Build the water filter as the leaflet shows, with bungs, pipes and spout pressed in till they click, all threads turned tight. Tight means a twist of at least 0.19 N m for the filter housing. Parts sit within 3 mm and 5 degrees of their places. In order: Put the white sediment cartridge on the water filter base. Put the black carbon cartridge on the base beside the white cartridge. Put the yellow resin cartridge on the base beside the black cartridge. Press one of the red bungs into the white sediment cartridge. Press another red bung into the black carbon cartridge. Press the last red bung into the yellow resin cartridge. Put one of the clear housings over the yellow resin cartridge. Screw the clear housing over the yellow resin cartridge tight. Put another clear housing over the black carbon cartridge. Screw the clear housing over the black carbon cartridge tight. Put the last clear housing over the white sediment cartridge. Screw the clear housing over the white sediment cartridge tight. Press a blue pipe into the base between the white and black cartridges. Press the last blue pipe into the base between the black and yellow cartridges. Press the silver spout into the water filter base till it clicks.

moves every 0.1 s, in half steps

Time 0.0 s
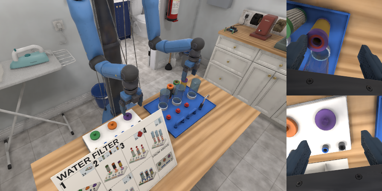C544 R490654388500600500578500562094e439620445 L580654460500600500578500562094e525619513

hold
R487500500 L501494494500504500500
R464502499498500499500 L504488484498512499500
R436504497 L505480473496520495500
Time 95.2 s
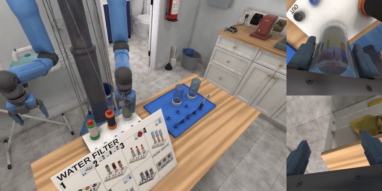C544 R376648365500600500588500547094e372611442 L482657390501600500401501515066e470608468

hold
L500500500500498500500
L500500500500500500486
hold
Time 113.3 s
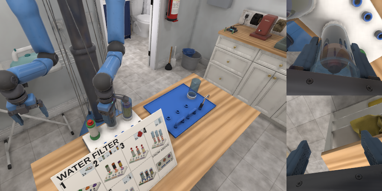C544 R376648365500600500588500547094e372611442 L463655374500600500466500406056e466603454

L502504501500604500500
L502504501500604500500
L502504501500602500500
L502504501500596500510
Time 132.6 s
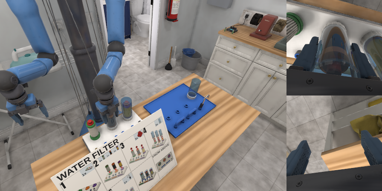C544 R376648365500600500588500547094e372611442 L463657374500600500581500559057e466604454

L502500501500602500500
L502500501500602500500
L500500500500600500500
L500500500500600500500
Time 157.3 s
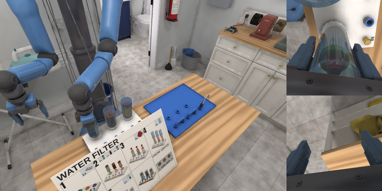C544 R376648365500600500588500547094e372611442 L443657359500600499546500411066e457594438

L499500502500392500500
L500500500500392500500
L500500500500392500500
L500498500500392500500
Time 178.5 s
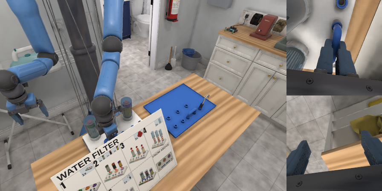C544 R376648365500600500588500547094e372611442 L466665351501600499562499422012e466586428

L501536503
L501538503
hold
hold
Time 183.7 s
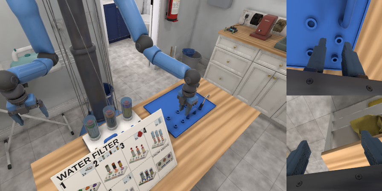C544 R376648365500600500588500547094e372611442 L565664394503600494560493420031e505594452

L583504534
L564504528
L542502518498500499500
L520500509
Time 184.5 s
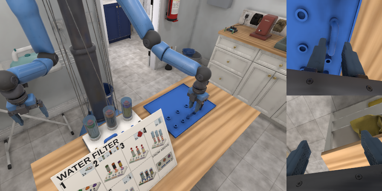C544 R376648365500600500588500547094e372611442 L577665399504600493560492420031e515587452

L498514499501498498500
L498528499501494498500
L498530499
L500522500501498498469
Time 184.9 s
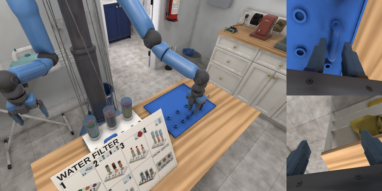C544 R376648365500600500588500547094e372611442 L577670399505600493562491422031e515586451

L500514500
hold
hold
hold
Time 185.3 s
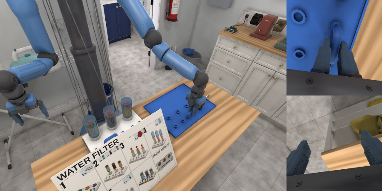C544 R376648365500600500588500547094e372611442 L577672399506600493562491422013e516585450

hold
hold
L500500500
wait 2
L500482500
L498466499
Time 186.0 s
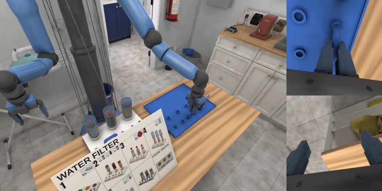C544 R376648365500600500588500547094e372611442 L577670399506600493562491422012e515586451

L490462499
L477464492
L449472483
L422478474
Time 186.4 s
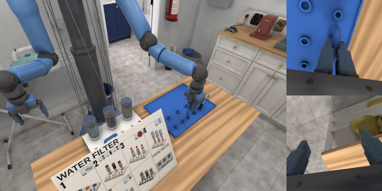C544 R376648365500600500588500547094e372611442 L571662397506600493562491422012e509592453

L406486466
L400492464
L400494466
L400492466
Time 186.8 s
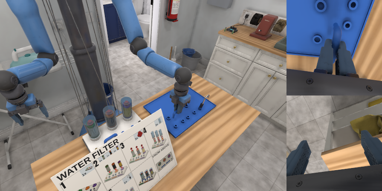C544 R376648365500600500588500547094e372611442 L550660389506600493562491422012e496599455

L402492465
L402492465499500502500
L400492464
L400494466
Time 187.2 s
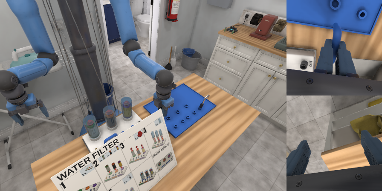C544 R376648365500600500588500547094e372611442 L527658381506600493562491422012e486602456

L400492464
L400492464
L402492465
L403492467
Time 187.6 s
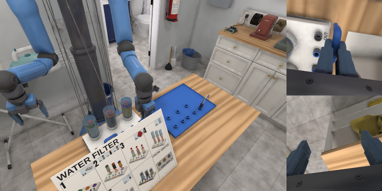C544 R376648365500600500588500547094e372611442 L505657373506600493562491422012e478603454

L406496466
L413502469
L439514480
L466522489
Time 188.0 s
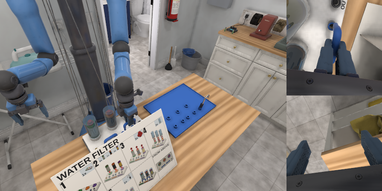C544 R376648365500600500588500547094e372611442 L487657367506600493562491422012e473601450

L487514496
hold
hold
hold
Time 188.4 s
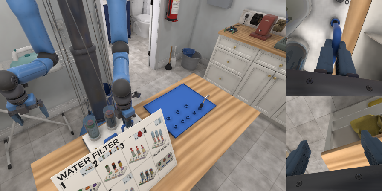C544 R376648365500600500588500547094e372611442 L485659367505600493562491422012e472601450

L502512501
L502524501
L502528501
L500526500
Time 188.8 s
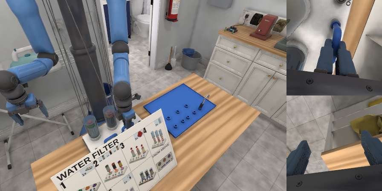C544 R376648365500600500588500547094e372611442 L485664367505600493562491422012e472601450

L500528500
L500528500
L502536501499500502500
L502546501
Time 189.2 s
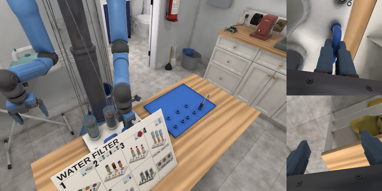C544 R376647366500600499588500547094e372611442 L485666366506600492562490422012e472600449

L501546503
L501546503
hold
hold
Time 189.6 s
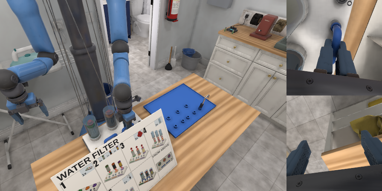C544 R376648366500600499588500547094e372611442 L485666366505600492562490422012e472601449

L501532503
L501520503
L501506503
L501494503
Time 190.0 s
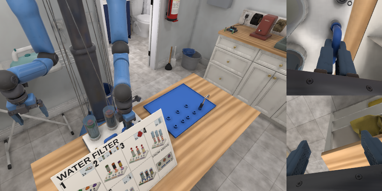C544 R376648365500600500588500547094e372611442 L485666366505600492562491422012e472601450

L499490502
hold
hold
hold
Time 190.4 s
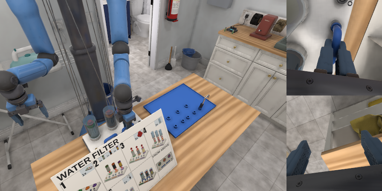C544 R376648365500600500588500547094e372611441 L485666366505600493562492422012e472601450

L499492502503500499516
hold
L501492503500500500500
hold
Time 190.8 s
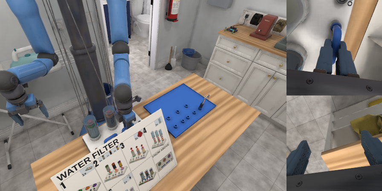C544 R376648365500600500588500547094e372611442 L486666366505600493562492422020e472601450

L499498504
hold
hold
hold
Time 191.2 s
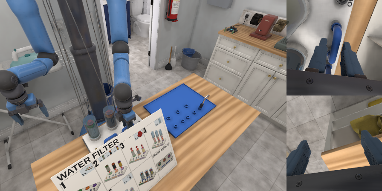C544 R376648365500600500588500547094e372611442 L485665367505600493562492422028e472601450

hold
L499484502
L501466503500500500506
L507458504
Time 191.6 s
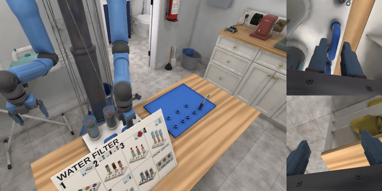C544 R376648365500600500588500547094e372611442 L486662367505600493562492422028e472601450

L518456508503500499500
L546460520
L574464531504502499500
L590476541504502499500
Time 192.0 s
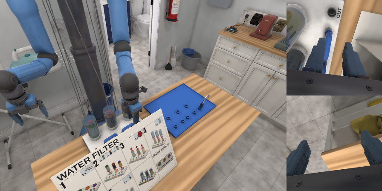C544 R376648365500600500588500547094e372611442 L495653371505600495562493422034e475602451

L597488543503500497500
L597496543505500497500
L595498543
L596498541503500497500
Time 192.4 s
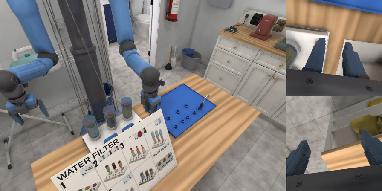C544 R376648365500600500588500547094e372611442 L517651380506600498561494421034e482602455

L598500541505502497500
L598500541505502497500
L595500543503500497500
L595498543503500497500
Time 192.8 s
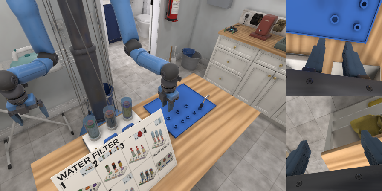C544 R376648365500600500588500547094e372611442 L539651390508600501560496420034e490601456

L597498543
L598498541505500497500
L596500541
L596498541503502497500
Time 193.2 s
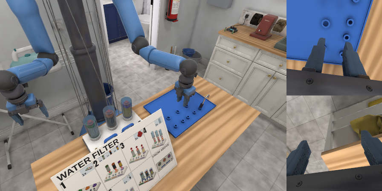C544 R376648365500600500588500547094e372611442 L561651399509600504560498420034e501597455

L595498543503502497500
L595498543503500497500
L595498543505500497500
L592498539
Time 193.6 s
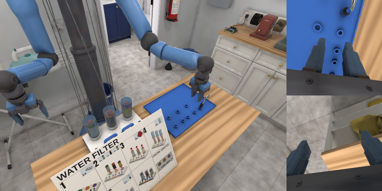C544 R376648365500600500588500547094e372611442 L582651409510599507560499420034e514589454

L587498538503500497500
L566498529
L542498518
L520498509
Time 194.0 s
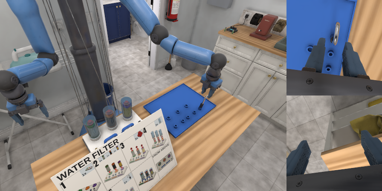C544 R376648365500600500588500547094e372611442 L597651415511599508560500420034e524580454

hold
hold
hold
hold
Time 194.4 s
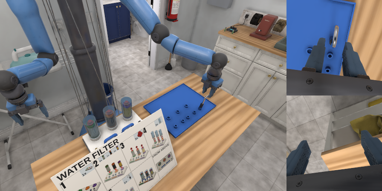C544 R376648365500600500588500547094e372611442 L598651416511599508560500420034e525580454

L501502498
hold
hold
hold
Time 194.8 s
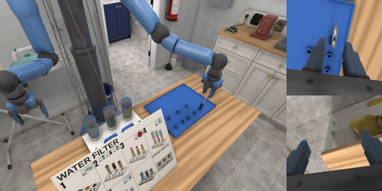C544 R376648365500600500588500547094e372611442 L598651415511599508560500420034e525579453

L496514499502500501500
L496528499502498501500
L497534497
L497534497501498498500
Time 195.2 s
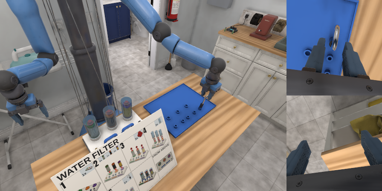C544 R376648365500600500588500547094e372611442 L597656415511599509560501420034e527577452

L496530499
L498520499498500499466
L498512499498500499500
hold
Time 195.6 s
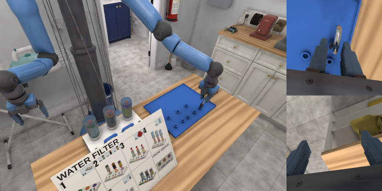C544 R376648365500600500588500547094e372611442 L597661415512599509561500421020e528575451

L500500500
L500500500
hold
hold
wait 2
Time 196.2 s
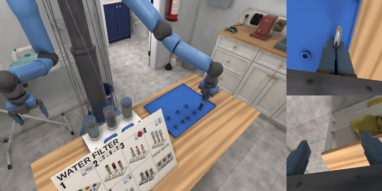C544 R376648365500600500588500547094e372611442 L597661414512599509561500421008e528575451

L500482500
L500466500
L496462499500504500500
L489466496500510500500
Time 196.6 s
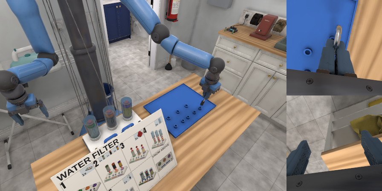C544 R376648365500600500588500547094e372611442 L596655414512599508559500419008e525579452

L470472490499518502500
L449478481499526502500
L433486473499530502500
L425494471497534501500
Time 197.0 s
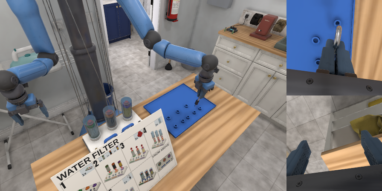C544 R376648365500600500588500547094e372611442 L584651409512599505541499409008e515588455

L424498470497536501500
L424500470497534501500
L424500470498534499500
L425498471498534499500
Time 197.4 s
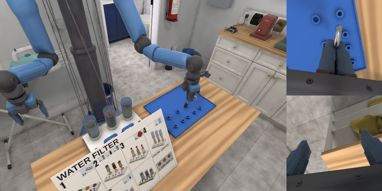C544 R376648365500600500588500547094e372611442 L567650403514599500515498401008e503597458

L425498471498536499500
L424500470498536499500
L424500470498534499500
L424498470499534497500
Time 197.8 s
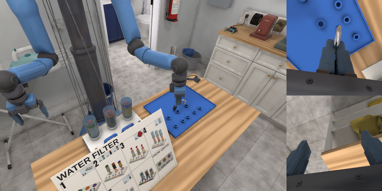C544 R376648365500600500588500547094e372611442 L552650397514599495491497400008e493602460

L424498470499534497500
L425498473499534497500
L425498471499536497500
L425498471499536497500
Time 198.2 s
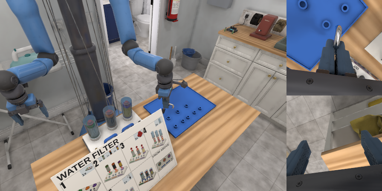C544 R376648365500600500588500547094e372611442 L533650389514598490461497408008e485605462

L424498470499534496500
L424498470499534496500
L425498471499534496500
L425498471497534495500
